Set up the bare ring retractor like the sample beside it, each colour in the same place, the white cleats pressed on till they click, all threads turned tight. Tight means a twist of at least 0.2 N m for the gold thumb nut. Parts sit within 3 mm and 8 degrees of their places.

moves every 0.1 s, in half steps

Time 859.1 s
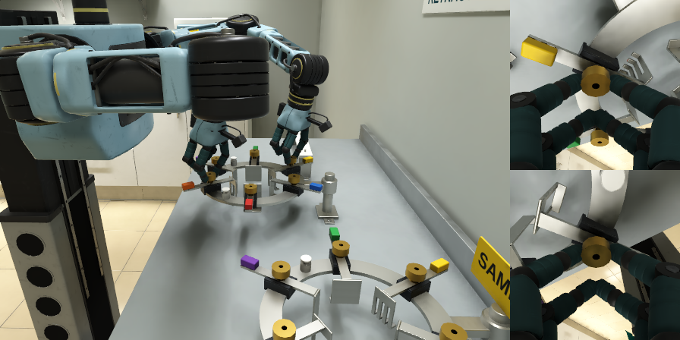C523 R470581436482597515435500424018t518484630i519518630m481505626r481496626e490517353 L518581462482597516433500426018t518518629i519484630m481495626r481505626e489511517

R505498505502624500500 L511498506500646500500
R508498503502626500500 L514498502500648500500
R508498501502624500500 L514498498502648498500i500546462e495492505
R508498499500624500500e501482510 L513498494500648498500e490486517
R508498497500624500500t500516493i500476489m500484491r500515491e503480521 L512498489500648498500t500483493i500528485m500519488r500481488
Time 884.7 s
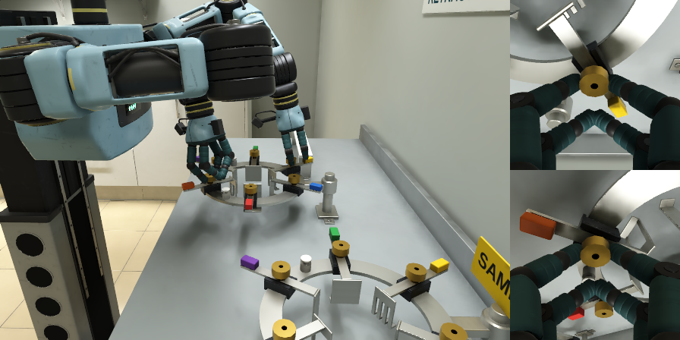C523 R476582431519597485562500579018t519484630i519518631m481505626r481495626e492515369 L526582459524597499504500600018t519516629i519482630m481495626r481504626e482496522

R496496499t500530483i500455467m500470476r500530477 L496498497
Ri500456468m500471477
Rt499529484i500456469m500471478r500529478
hold
Rt500528485i500457470m500472479r500528479
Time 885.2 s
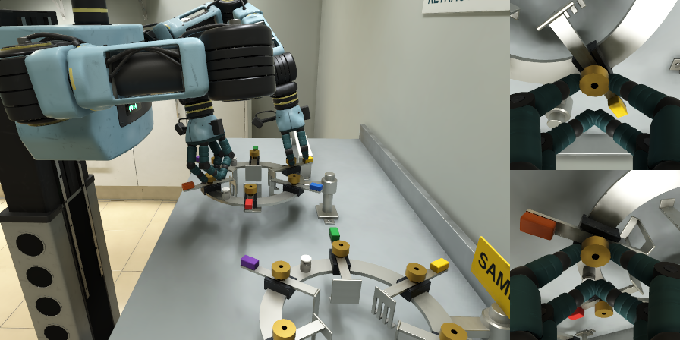C523 R476582431519597485562500579018t518484630i519518631m481505626r481495626e492515369 L526582459524597499504500600018t519516629i519483630m481495626r481504626e482496522

hold
R494496497502524500500 L497498494500526500500
R491496493502566500500 L495498489500572500500
R487496492500606500500 L492498485500612500500
R483496492500626500500 L488498484500634498500
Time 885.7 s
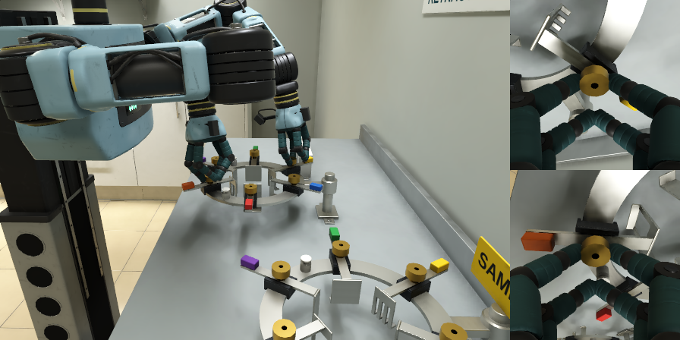C523 R475582430511597479588500547018t519484630i519518631m481505626r481495626e492516370 L525582457521597489547500588017t519516629i519483630m481495626r481504626e481498525

R480498495500632500500i500458471m500473480r500527480 L484498486500640498500e494530527
R480498497500634500500 L482498487500642500500
R480496501500634500500 L481498491500642500500
R481496503500636500500 L480498495500642500500
R483496508500634500500 L480498499500642500500
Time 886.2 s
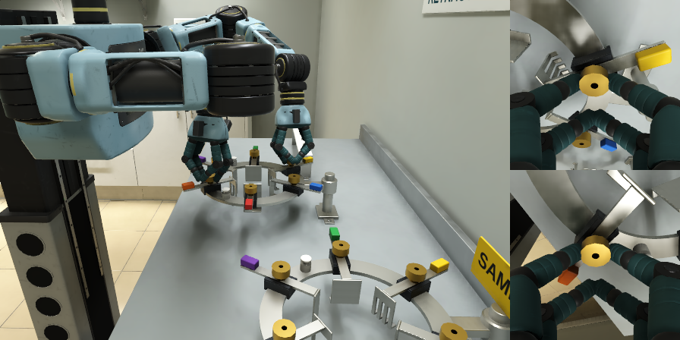C523 R471582430488597479586500450018t519484630i519518631m481505626r481495626e493520368 L521582455500597476600500501017t520516629i519483630m481495626r481504626e481505530

R484498510500634500500 L479498503500642500500t499469482i501547463
R486498512500634500500 L481498507500642500500e522520475
R490496513500634500500 L482498512500644500500e523514469
R494496513500634500500 L486498514500644498500i501546463e523514467
R496496514500634498500 L490498515500642498500i501546463e523510463
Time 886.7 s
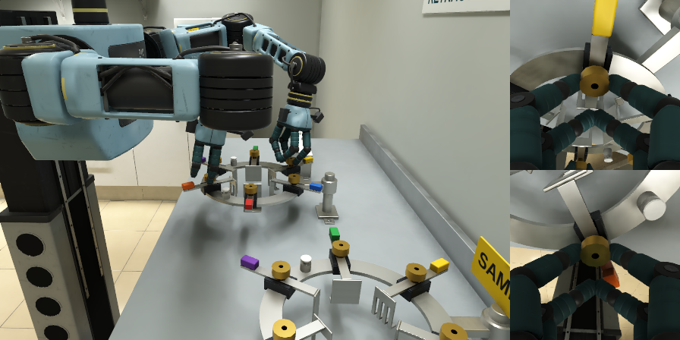C523 R469582433476597499503500400018t519483630i519518631m481505626r481495626e492522360 L518582457479597489548500412018t519516629i519483630m481495626r481504626e485510525

R500498514500634498500 L494498517500642500500i501546463e521506463
R502498514500634498500 L496498518500642500500i501546463e519502464
R507496511500636500500 L500498516500642500500i501546463e517502466
R509496509502636500500 L504498517500642500500i501546463e512500473
R509496507502634500500 L508498513500642498500i501546463e509496477
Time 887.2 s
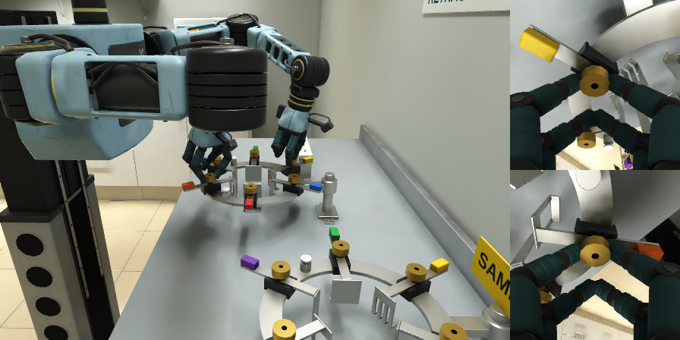C523 R471582437487597520416500446018t519483630i519518631m481505626r481495626e490520352 L518582462479597513446500416017t519516629i519483630m481495626r481504626e489511518

R512496504500634500500i501457470m500472479 L511498512500642498500i501546463
R512496502500634500500 L513498508500642500500i501546463
R512496498500634500500 L515498506500644500500i502546463
R511496495500634498500t500515494i500476488m500485491r500515491 L516498500500644500500i502547463
R511496491498634498500t500501500i500501500m500501500r500501500 L516496498500644500500i502546463e492490513
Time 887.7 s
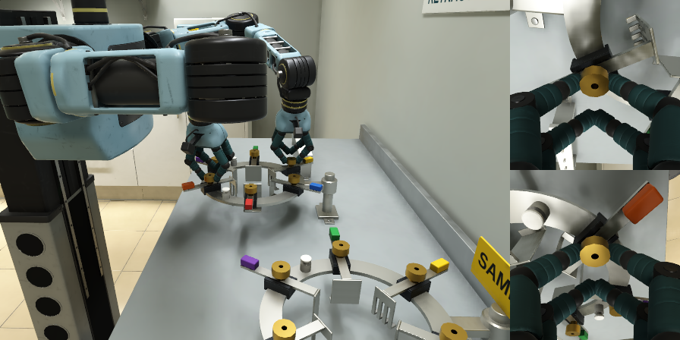C523 R475582437510597522409500542019t519482630i519517631m481505626r481495626e490518352 L521582464502597524400500508017t519516629i519483630m481495626r481504626e489510517

R507496493500610498500t500498500i500502500m500502500r500498500 L513496496500618500500i502546463
R503498494500568498500t500497500i500504500m500504500r500496500 L507496495500572500500i502546463
Rt500494500i500507500m500511502r500489502 Li502547462
Rt500493500i500506500m500513503r500486503 Li502546462
Rt500494500i500504500m500513503r500487503 Li502546462
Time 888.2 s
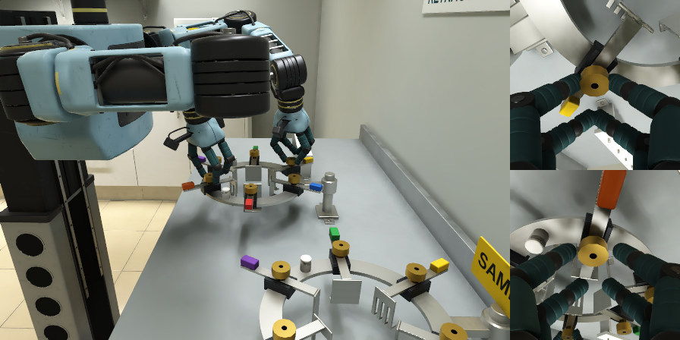C523 R476582436518597516433500574034t519474631i519525631m481517629r481483629e491518356 L523582463511597521412500548017t519516629i519483630m481495626r481504626e488509519

Rt500499500i500501500m500509502r500491502 Li502546462
R498498498500500500500r500494501 Li502546462
Rm500504501r500496501 L498498498500506500500i502546462
L501498496500532500500i502546462
L505496493500562500500i502546462
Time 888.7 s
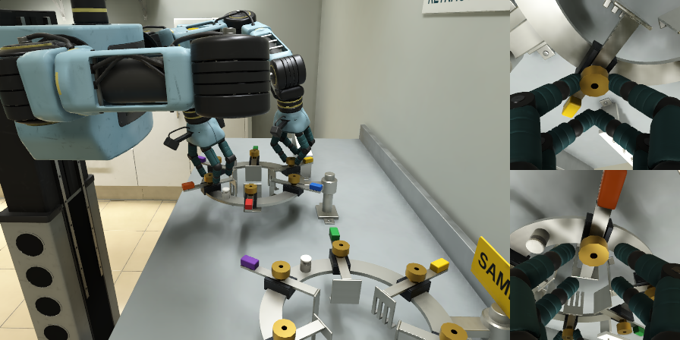C523 R476582436518597516433500574034t519475631i519525631m481524631r481476631e491517356 L524582463513597520417500556017t519516629i519483630m481495626r481504626e488509520

L505496491500584500500i502547462
L505496491500588500500i502546462
L503496490500564500500i502547462
Li502547462
Li502547462
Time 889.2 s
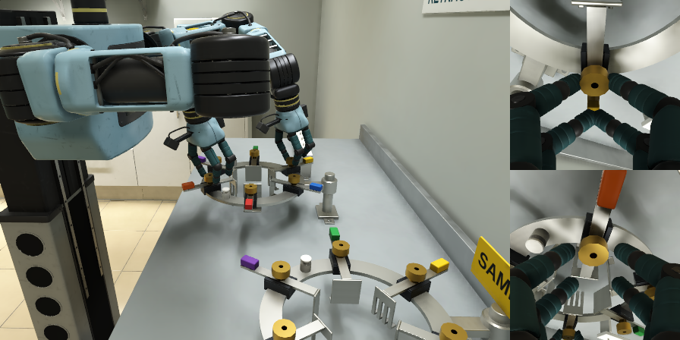C523 R476582436518597516433500574034t519475631i519525631m481525631r481475631e491518356 L525582462521597512451500587018t520516629i519483630m481495626r481504626e486509523

Li503547462
Li503547462
R498500500500492500500 Li503547462
R494496501500450500500e494490485 Li503547462
R487494504500404500500 Li503547462
R483494504500370500500 Li503547462
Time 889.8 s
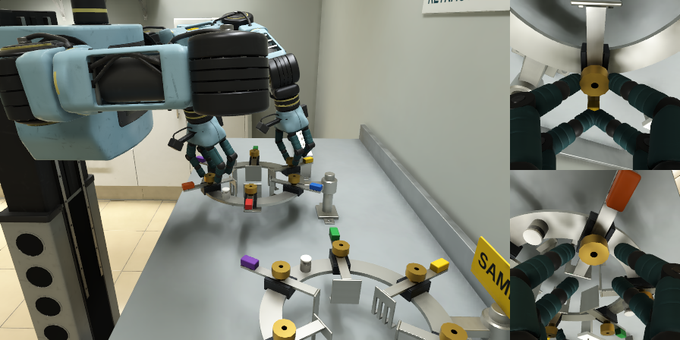C523 R475581437513597520417500555034t519475631i519525631m481525631r481475631e490516354 L525582462521597512451500587017t520516629i519483630m481495626r481504626e486509523

R482496501500358500500 Li503547462
R482498499502354500500 Lt498469483i503547462
R480500497502352500500 Li503547462
R481500491502352500500 Li503547462
R481500489500352500500 Li503546461
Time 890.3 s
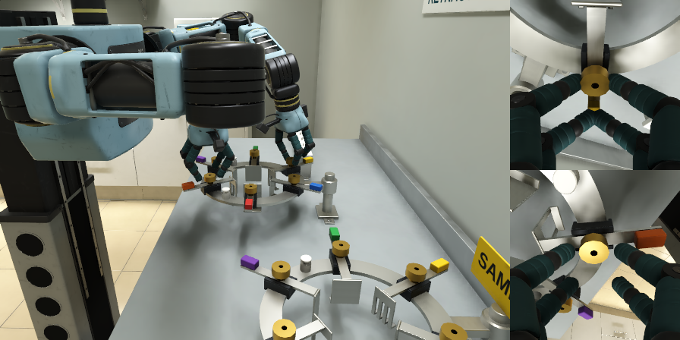C523 R471581437488597521413500451034t519475631i519525631m481525631r481475631e489519351 L525582461521597512451500587018t519517629i519483630m481495626r481504626e486509523

R486498486500354500500 Lt499468482i503546462
R488498484500354500500 Li504546462
R493500481500352500500 Li504546462
R495500479500352500500 Li504546461
R501500480502352500500e510498546 Li504546461
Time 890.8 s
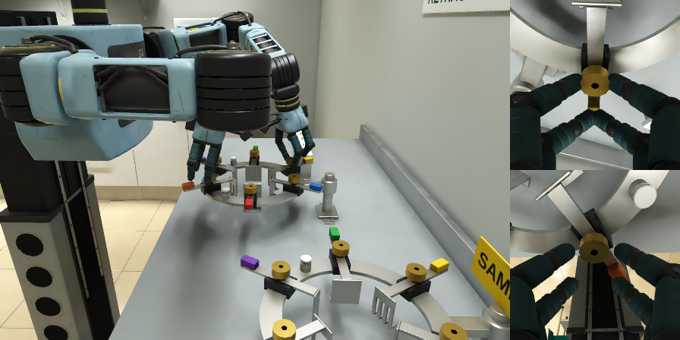C523 R468581433476597498505500400034t519475631i519525631m481525631r481475631e491522359 L525582461521597512451500587018t519517629i519483630m481495626r481504626e486509523

R502498482502354500500e508494546 Li504546461
R508498483500354500500e506490543 Li504546461
R510500485500354500500e502488541 Li504546461
R514500490500354500500 Li504546461e498500502
R515500492500354500500 Li504546461
